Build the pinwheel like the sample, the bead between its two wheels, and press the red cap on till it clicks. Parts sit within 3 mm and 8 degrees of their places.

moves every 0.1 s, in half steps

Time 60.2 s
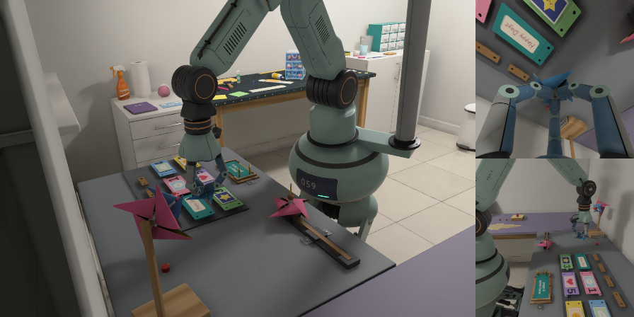C524 R482602432499600500562500421007t500488632i510506632m490505632e535487478

R606490523
R608492523
R606496523500498498500
R606498523
R608500523
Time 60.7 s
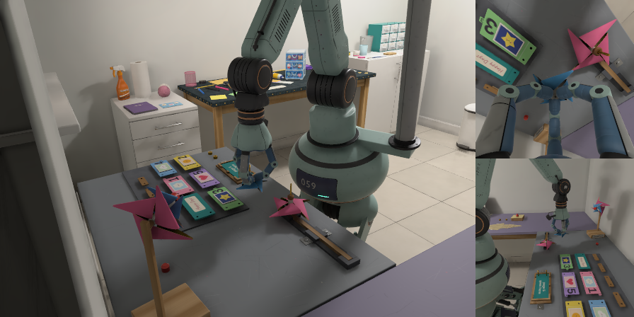C524 R509600438499600499562500422007t500488632i510506632m490505632e550478488

R600502521
R582504517
R559506511
R539506507
R522504504
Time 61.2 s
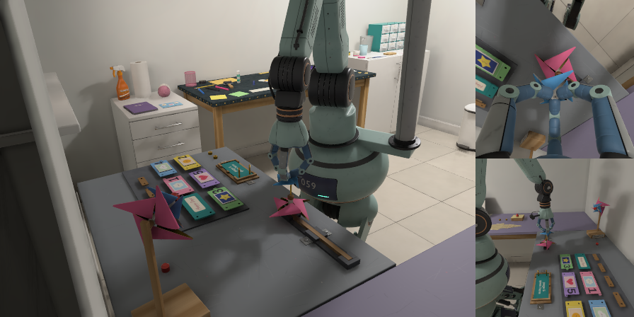C524 R531602443499600500562500422007t500488632i510506632m490505632e558474495

hold
R502500500
hold
hold
R500500500
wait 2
R500502500
R502506500
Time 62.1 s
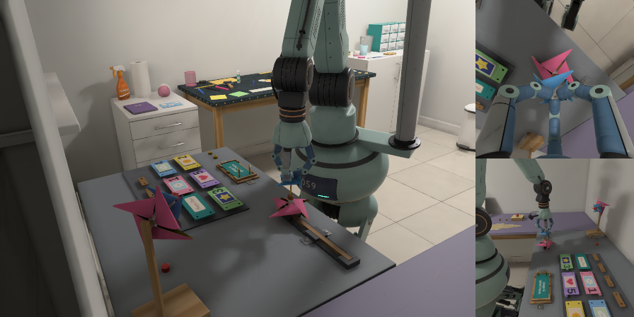C524 R533602443500600500562500422007t500488632i510506632m490505632e558474495

R502506500
R500506500
R500508500
R500510500
hold
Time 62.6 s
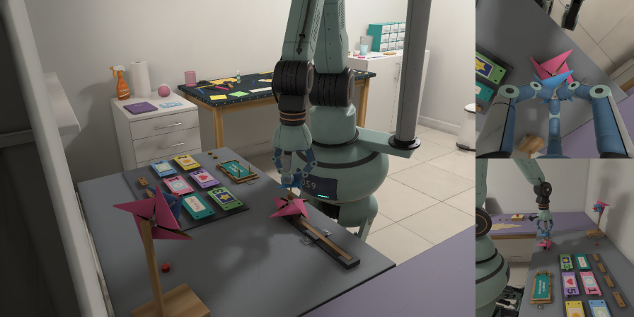C524 R533604443500600500563500422007t500488632i510506632m490505632e557475493

R500502500
hold
hold
R500510500
R500520500
R500526500
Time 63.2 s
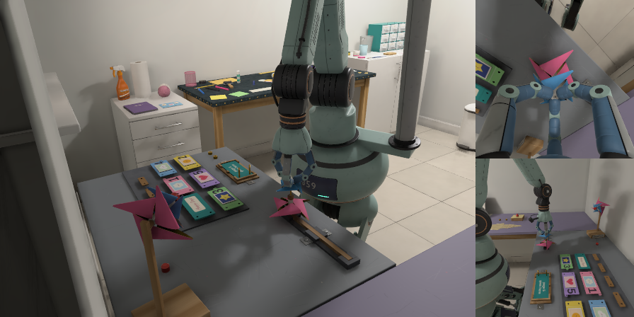C524 R533606443500600500563500422007t500488632i510506632m490505632e556475492

R500528500
R500522500
R500512498
R500506500
hold
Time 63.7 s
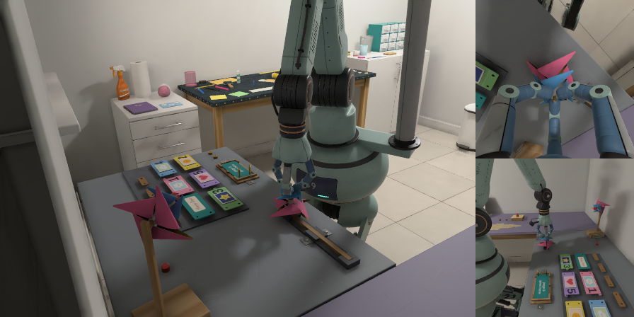C524 R533611443500600500563500422007t500488632i510506632m490505632e554477488

hold
hold
Rt500503499i495497497m504498498
Rt500500501i499500500m501500500
R500498500t500498500i502501500m498501500
R500496498t500496500i504502500m496502500
